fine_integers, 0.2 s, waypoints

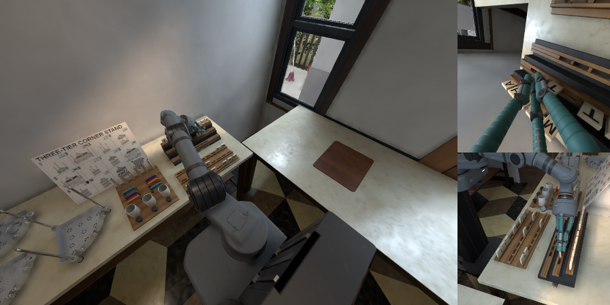R 745 -281 107, 8 -70 -71, -81 37 -46, 10. Base. Camera -1 118 823, 49 -42 -76, -65 -76 0
74478,-28138,10706,12609,-23533,10268,1048,0,0,0

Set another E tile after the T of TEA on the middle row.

74621,-28127,10705,12608,-23525,10270,2565,2,13,-3
